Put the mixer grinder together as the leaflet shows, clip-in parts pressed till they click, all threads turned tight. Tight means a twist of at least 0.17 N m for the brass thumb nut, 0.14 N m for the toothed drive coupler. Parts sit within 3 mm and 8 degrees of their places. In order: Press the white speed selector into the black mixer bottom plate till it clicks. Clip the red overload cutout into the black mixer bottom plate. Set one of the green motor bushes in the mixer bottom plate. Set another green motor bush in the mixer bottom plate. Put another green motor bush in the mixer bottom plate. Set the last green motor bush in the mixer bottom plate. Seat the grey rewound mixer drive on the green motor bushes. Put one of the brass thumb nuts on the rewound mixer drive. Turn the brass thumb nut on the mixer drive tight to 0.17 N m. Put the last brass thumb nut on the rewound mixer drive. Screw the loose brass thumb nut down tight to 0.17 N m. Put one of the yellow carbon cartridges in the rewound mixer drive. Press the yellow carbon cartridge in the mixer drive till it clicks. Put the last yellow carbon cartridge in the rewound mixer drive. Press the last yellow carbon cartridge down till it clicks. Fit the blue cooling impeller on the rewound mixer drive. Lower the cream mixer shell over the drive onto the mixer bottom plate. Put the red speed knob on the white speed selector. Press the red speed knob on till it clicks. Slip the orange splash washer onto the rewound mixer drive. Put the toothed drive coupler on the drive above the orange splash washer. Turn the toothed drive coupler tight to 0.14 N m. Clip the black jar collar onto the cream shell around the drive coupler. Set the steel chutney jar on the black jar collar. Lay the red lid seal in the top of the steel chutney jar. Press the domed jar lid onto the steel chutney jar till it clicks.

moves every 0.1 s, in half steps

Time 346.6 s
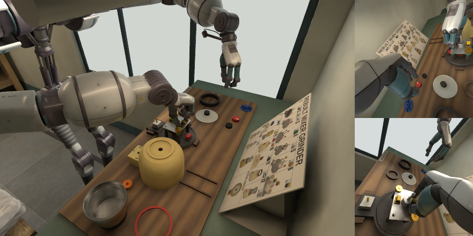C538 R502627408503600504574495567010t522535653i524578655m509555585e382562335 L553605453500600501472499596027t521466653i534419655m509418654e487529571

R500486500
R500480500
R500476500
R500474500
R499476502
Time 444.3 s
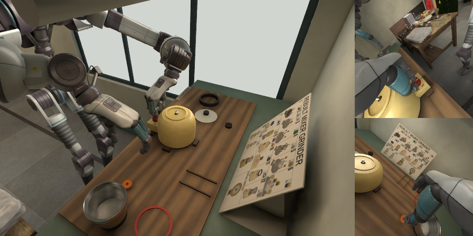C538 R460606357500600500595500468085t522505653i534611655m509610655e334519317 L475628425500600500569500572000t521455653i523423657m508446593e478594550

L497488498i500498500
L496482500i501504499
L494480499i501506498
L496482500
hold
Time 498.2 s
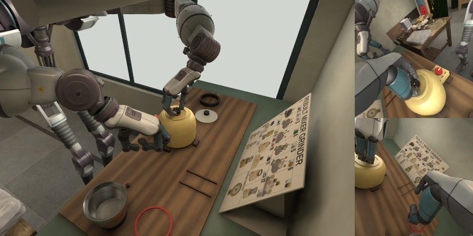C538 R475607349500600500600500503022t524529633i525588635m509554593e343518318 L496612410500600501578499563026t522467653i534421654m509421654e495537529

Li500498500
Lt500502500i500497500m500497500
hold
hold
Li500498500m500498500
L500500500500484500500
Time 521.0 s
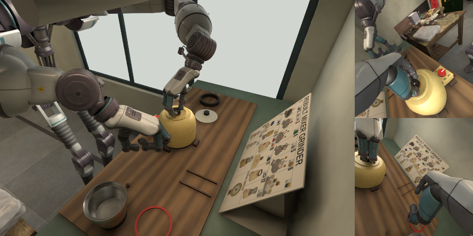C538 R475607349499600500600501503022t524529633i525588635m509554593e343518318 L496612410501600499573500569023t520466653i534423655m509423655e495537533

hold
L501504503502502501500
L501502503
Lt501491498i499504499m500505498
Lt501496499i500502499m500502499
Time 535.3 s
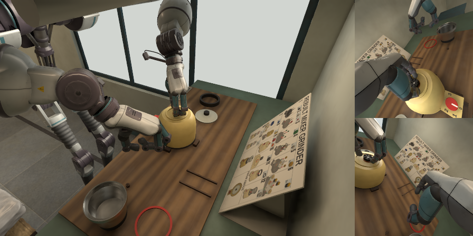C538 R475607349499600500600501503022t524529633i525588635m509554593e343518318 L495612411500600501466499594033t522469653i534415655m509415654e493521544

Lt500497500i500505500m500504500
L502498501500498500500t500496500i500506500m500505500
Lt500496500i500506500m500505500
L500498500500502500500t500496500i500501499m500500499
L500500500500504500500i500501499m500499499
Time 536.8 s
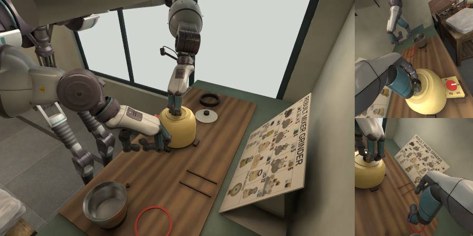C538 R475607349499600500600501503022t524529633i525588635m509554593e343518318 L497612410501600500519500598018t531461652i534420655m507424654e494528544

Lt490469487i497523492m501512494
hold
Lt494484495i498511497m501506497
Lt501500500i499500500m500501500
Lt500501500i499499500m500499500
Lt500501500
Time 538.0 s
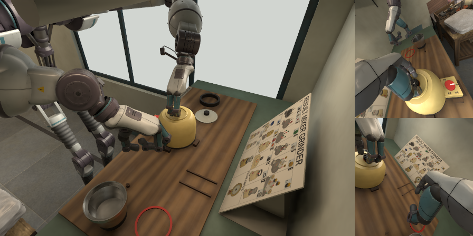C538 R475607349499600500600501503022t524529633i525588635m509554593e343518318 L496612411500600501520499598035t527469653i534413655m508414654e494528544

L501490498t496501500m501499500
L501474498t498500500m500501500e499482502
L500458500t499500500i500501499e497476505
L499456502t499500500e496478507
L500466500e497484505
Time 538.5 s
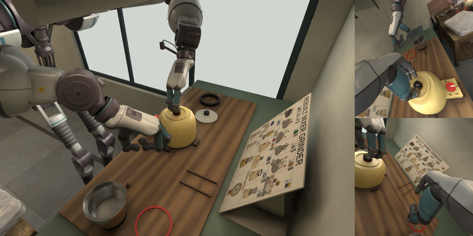C538 R475607349500600500600501503022t524529633i525588635m509554593e343518319 L496605411500600501520499598035t522470653i533415654m509414654e493525545

L500486500
hold
hold
hold
hold
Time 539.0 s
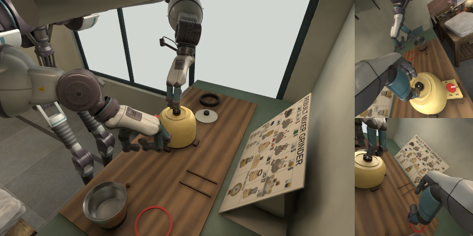C538 R475607349499600500600501503022t524529633i525588635m509554593e343518319 L496603410500600501520499598035t522470653i533415654m509414654e493524545

Le502526505
Le503552511
Le502570513
Le500570512
Le498568508
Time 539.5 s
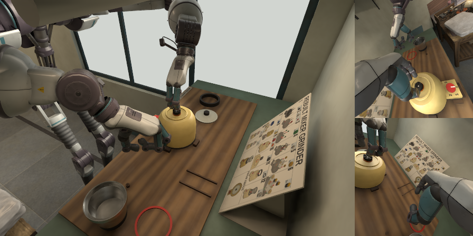C538 R475607349500600500600500503022t524529633i525588635m509554593e343518318 L496603411500600501520499598035t522470653i533415654m509414654e493535547

Le497570505
Le495570502
L498500499e494570499
Le492570498
Le490570494
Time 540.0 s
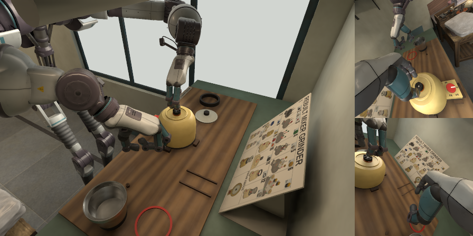C538 R475607349499600500600501503022t524529633i525588635m509554593e343518318 L496603411500600501520499598035t522470653i533415654m509414654e492553548

Le489570491
L499500497e485570489
Le484572487
Le482570483
Le481570480
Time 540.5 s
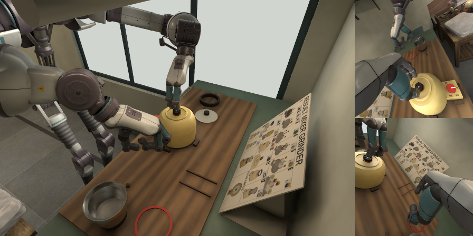C538 R475607349500600500600500503022t524529633i525588635m509554593e343518319 L496603410500600500520500598035t522470653i533415654m509414654e488570545

Le479572477
Le478570474
Le474570469
L498500499e471570466
Le469568462
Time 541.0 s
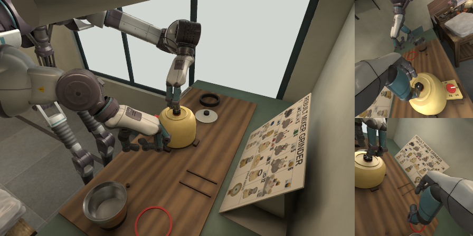C538 R475607349499600500600501503022t524529633i525588635m509554593e343518318 L496603411500600500520500598035t522470653i533415654m509414654e482588538

Le468566459
Le465564455
Le464562450
Le469548457
hold
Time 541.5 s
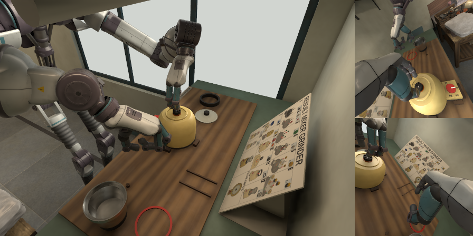C538 R475607349499600500600501503022t524529633i525588635m509554593e343518318 L496603411499600500520500598035t522470653i533415654m509414654e473604528

hold
hold
hold
L510500515500494500500t499504500i500495500m500496500
L521500532500486500500t499508500i500492500m500492500
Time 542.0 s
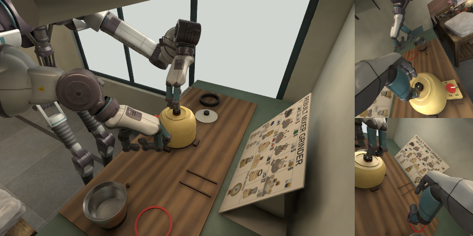C538 R475607349499600500600501503022t524529633i525588635m509554593e343518319 L496603411500600501519499598037t522471653i533414654m509413654e473605528

L531500552500476500500t500511500i500489500m500490500
L537500562500470500500t500511500i500489500m500489500
L544500573500462500500t500511500i500489500m500489500
L550500578500456500500t500511500i500489500m500489500
L553500582500448500500t500512500i500489500m500489500e481510572
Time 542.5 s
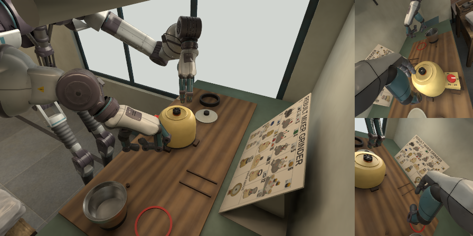C538 R475607349500600500600501503022t524529633i525588635m509554593e343518318 L506603427500600500490500600071t521487653i533396654m509396654e471606543

L553502582501444498500t500512500i500489500m500489500
L549502580501442498500t500512500i500489500m500489500
L548500575501442498500t500511500i500489500m500489500
L545504571501442498500t500511500i500490500m500489500
L544508568501442498500t500510499i500491500m500489500
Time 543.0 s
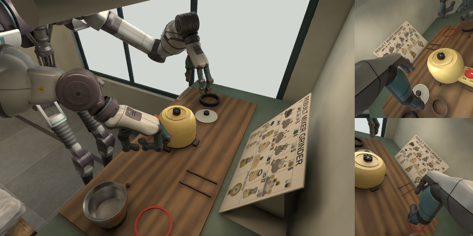C538 R475607349500600500600500503022t524529633i525588635m509554593e343518318 L519603447500600500444500583107t521506653i534378654m509378654e466607558

L542514569501442498500t500508499i500493500m500491500
L543516570501442498500i500496499m500495500
L543524570503442499500
L545530571503442499500
L547540572503444499500
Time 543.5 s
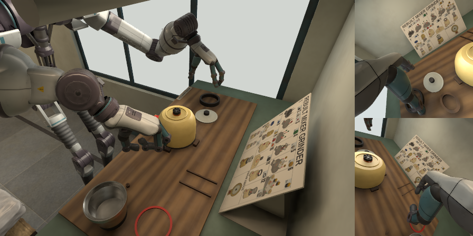C538 R475607349500600500600501503022t524529633i525588635m509554593e343518318 L530608465499600500411500545119t521514652i533375655m509370654e461610566

L545550571501446498500
L541558566501452498500
L535564556503458499500
L525564541503466499500
L516560525503474499500
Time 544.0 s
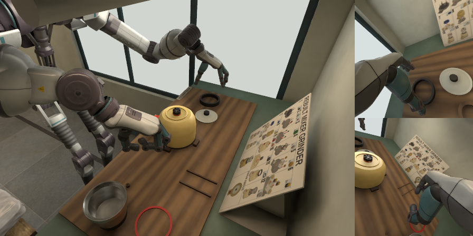C538 R475607349499600500600501503022t524529633i525588635m509554593e343518318 L539622480500600499400500506119t521514652i533375655m509370654e455614570

L508552514503484499500
L504538505502492501500
L502522501
L500510500500500500500
hold
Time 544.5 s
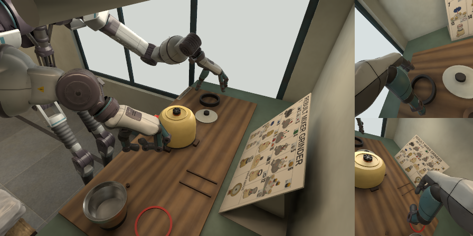C538 R475607349499600500600501503022t524529633i525588635m509554593e343518318 L541630482499600500400499499119t521514652i533375655m509370654e452617570

hold
hold
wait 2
L500506500
L500532500
L500558500500498500500
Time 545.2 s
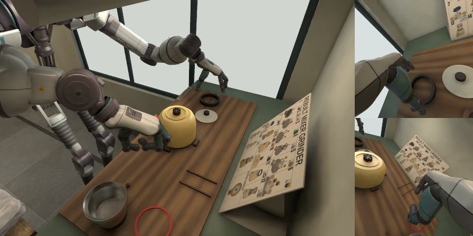C538 R475607349499600500600501503022t524529633i525588635m509554593e343518319 L541632482499600500400499499119t521514652i533375655m509370654e451618570

L500568500
L500558500
L499544502499500497500
L500528500
L499514502
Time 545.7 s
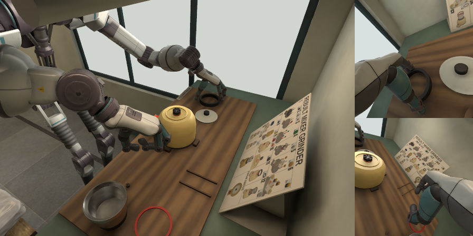C538 R475607349499600500600501503022t524529633i525588635m509554593e343518318 L541645482500600500400500498119t521514652i533374655m509370654e446622571

Li500495498
Li500495498
Li500494498
hold
Li501495498
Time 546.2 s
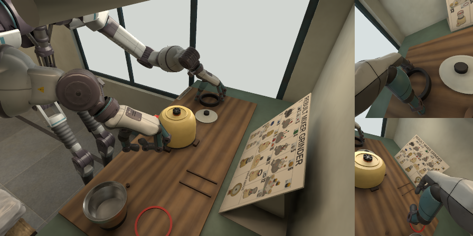C538 R475607349499600500600501503022t524529633i525588635m509554593e343518318 L541646482501600500400501498119t521514652i533369653m509370654e446622571

Lt500495501i500501500m500501500
Lt500491501i500506501m500505500
Lt500491501i500506501
Lt500494500i500498499m500505500
Lt500499501m500505500
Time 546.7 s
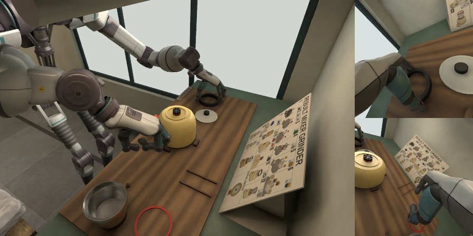C538 R475607349499600500600501503022t524529633i525588635m509554593e343518318 L541646482501600500400501498112t521508652i533377656m509375654e446622571

Lm500505500
Lm500505500
Lm500505500
Lt501499500m500501500
Lt501492502i500499500m500502501
Lt500485503i500502501m500505501
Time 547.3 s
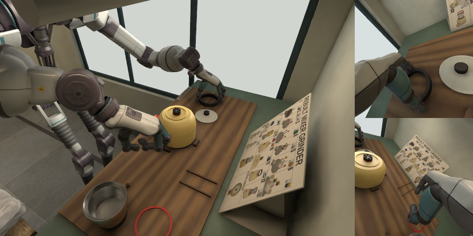C538 R475607349499600500600501503022t524529633i525588635m509554593e343518318 L541646482500600500400500498110t521508653i533376656m509380655e446622571

Lt500479503i500505501m500509500
L501500498t500482503i500506502m500510500
L501486498
L499464497m500510500e516486500
L496436491500504500500
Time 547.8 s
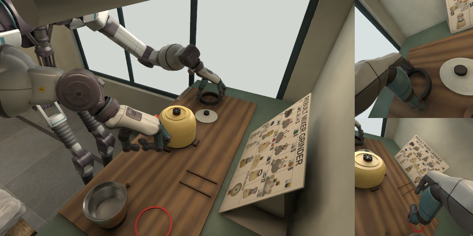C538 R475607349499600500600501503022t524529633i525588635m509554593e343518318 L541641482501600500400501498107t521506654i533377656m509380655e447621571

L489416482500508500500
L478404465500514500500
L466398446500522500500
L456404427502528501500
L449414419502532501500
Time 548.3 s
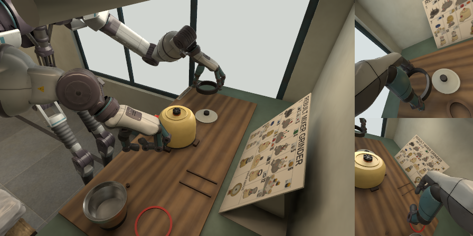C538 R475607349499600500600501503022t524529633i525588635m509554593e343518319 L533618470501600500401501515107t521506654i533377656m509380655e455616565

L445428410499536502500e539482451
L440438402499540502500e535484449
L438450399499540502500t499483502
L435456395499542502500
L433468394499542502500
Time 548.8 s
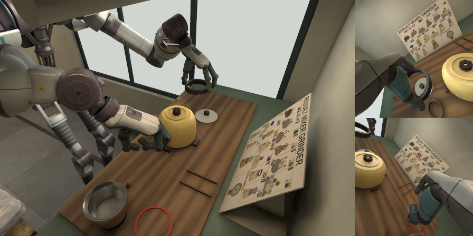C538 R475607349499600500600501503022t524529633i525588635m509554593e343518319 L517604445501600500412501548107t521505654i533377656m509380655e464613551

L432474391500540500500
L432482391498536499500
L432488391497532501500
L437500400497528501500
L444510411499522502500
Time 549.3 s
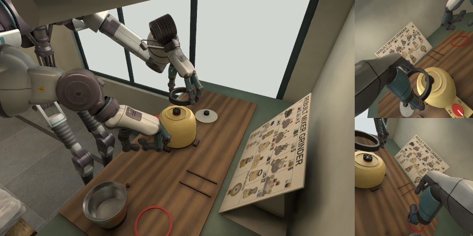C538 R475607349499600500600501503022t524529633i525588635m509554593e343518319 L501601419501600500429501571107t521505654i533377656m509380655e467612532

L459520434499516502500
L473524458499510502500
L487522482498506499500
L496512495
hold
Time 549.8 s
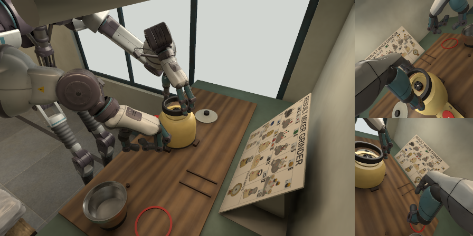C538 R475607349499600500600501503022t524529633i525588635m509554593e343518318 L496605411501600499434501575107t521505654i533377656m509380655e465615526

hold
hold
L501510498
L500522500502500501500
L500532500
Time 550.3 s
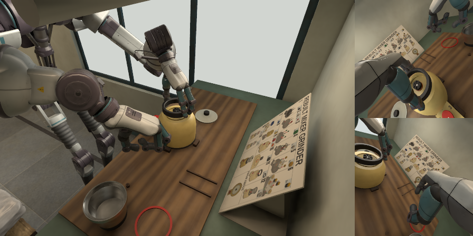C538 R475607349499600500600501503022t524529633i525588635m509554593e343518318 L496608411501600500434501575107t521505654i533377656m509380655e465615526

L500530500
L500522500
L499512502
L500504500
hold
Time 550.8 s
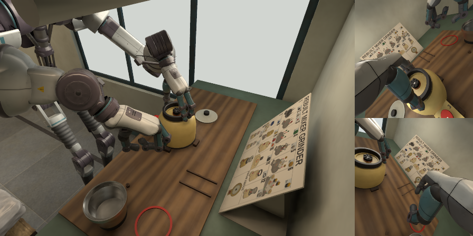C538 R475607349499600500600501503022t524529633i525588635m509554593e343518318 L496612411501600500434501575107t521505654i533377656m509380655e463617528

Lt498484502i500506502
hold
hold
L500504500t501470502i499513502m500517499
L500508500t502450500i499523504m500526498
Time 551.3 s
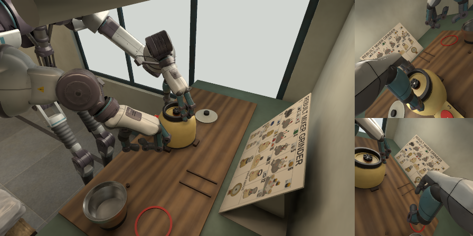C538 R475607349499600500600501503022t524529633i525588635m509554593e343518318 L496612411501600500434501575106t519506653i533377656m509381655e463617528

L500514500t503446498i499524503m500528497
L500520500t503445498i499524503
L500528500e496506511
L500534500t504445498i498523503
L500540500t504444497i498523503
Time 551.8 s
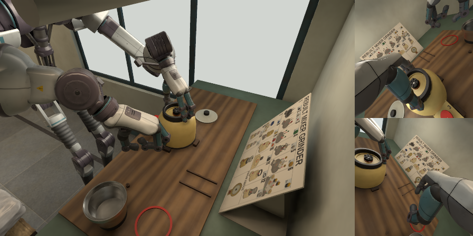C538 R474607349500600500600500503022t524529633i525588635m509554593e343518319 L496613411501600499434501575105t519505654i533379656m509380654e463617529

L500544500
L500546500
hold
hold
hold
hold
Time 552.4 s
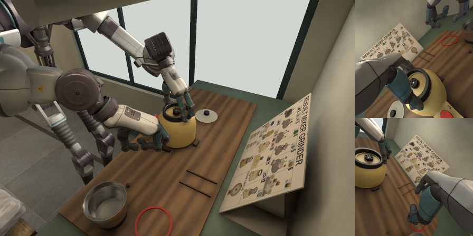C538 R474607349499600500600501503022t524529633i525588635m509554593e343519318 L496613411502600498434503575104t518504654i533378656m509380654e462618529

L501532498
L503522499
L503512499
L501506498
L501504498
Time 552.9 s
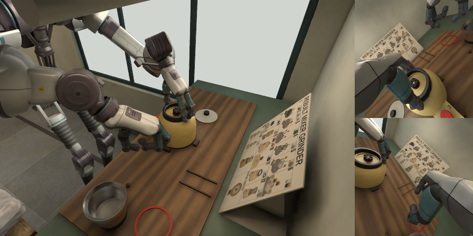C538 R475607349499600500600501503022t524529633i525588635m509554593e343519318 L496613411502600499434502575104t519504654i533378656m509380654e463618529

hold
hold
hold
hold
Rt500499502i500503502m500500501
Rt500487512i499520506m499506515
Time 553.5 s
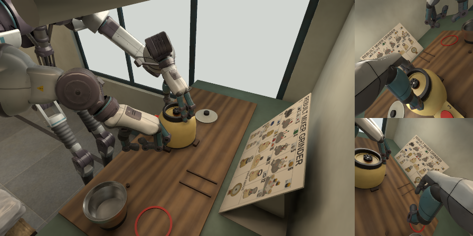C538 R475606349500600500600500503023t524528634i525588635m509554593e343518318 L496613411502600499434502575104t519504654i533378656m509380654e463617529

Rt500463516i500544505m497534540
Rt498443505i503553500m497572542
Rt495444488i506542493m498592522
Rt497464483i505523492m500571499
Rt500483487i503516492
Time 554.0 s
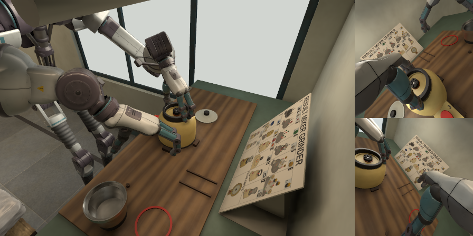C538 R475606349500600500600500503119t520463638i529650636m505647637e343518318 L496613411502600499434502575104t519504654i533378656m509380654e463617529

Rt502493493m501513494
hold
Rt500501500i500501500m500502500 Lt503448498i499522503m500527498
Rt500509508i500496504m500497504 Lt501475502i499511502m500513500
Rt500511509i500492507m500493507 Lt500501500i499500500m500500501
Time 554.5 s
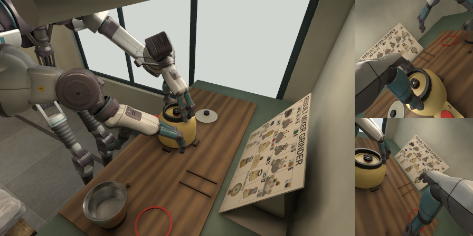C538 R475607349500600500600501503119t521458633i530659632m506659633e343518318 L496613411502600499434502575105t519504654i534378656m509380654e463617529

Rt500507506i500494505m500495505 Li500499500m500499500
Rt500504503i500495505m500495505
Rt500501501i500498502m500498502 Lt500499501i501500500m500499500
Rt500500499m500499500 Lt500500501i500501500m500499500
Rt500497498i500498501m500498501 Lt501503499i500499500m500494500
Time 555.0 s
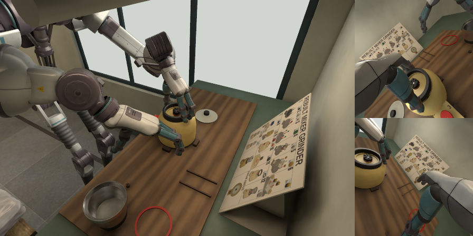C538 R475607349499600500600501503119t522466640i530651639m506652640e343518318 L496613410501600499434501575112t518509653i534375655m509377654e463617528

Rt500500501i500499500m500499500 Lt502505499i500497499m500492500
Rt500501500i500498501m500499501 Lt504505499i500495498
Rt500499500i500499501m500499501 Li500495498
Rt500499500i500501500m500501500 Lt501501500i500494498
Rt500502501i500499500m500499500 Li500494498
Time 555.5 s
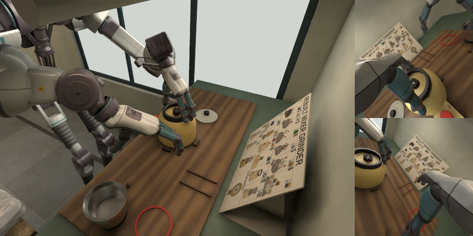C538 R475607349499600500600501503119t522465640i530650640m506651640e343518318 L496614410501600500434501575119t522515652i533373655m509370654e463617528

Rt500506503i500497501m500498500 Li500494498
Rt500501500i500501500m499500500 Li500499500
Ri500500501m500500501 Li500502501
Rt500501501i500498501m500499501
Rt500504503i500495502m500497501
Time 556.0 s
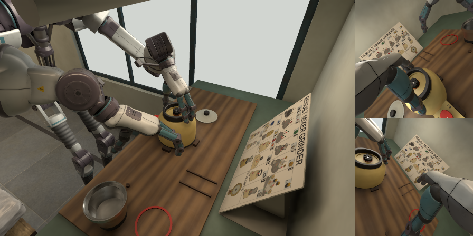C538 R475607349499600500600501503119t522467641i530648641m506650641e343518318 L496614411501600500434501575119t522514652i533370654m509370654e463617528

Rt500505503
R489500491500502500500t500497498i500502500m500500501 L502486501
R470500476500504500500t500496498i500503499m500501500 L503462504
R444500457500508500500t500496497i500503499m500501500 L511434513
R424502444502510501500 L520418525500504500500
